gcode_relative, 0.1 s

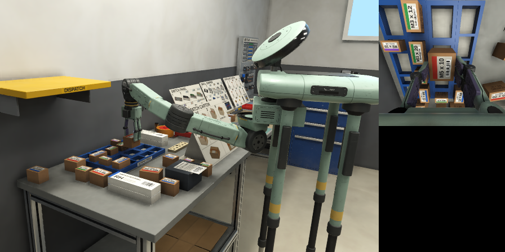R 790 -21 114, 0 0 -100, -95 31 0, 53. Base. Camera 265 1305 553, 17 -95 -26, -98 -19 4

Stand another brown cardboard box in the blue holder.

G91 G1 X0.1 Y0.0 Z-6.4 A0.0 B0.0 C0.0 S43.7
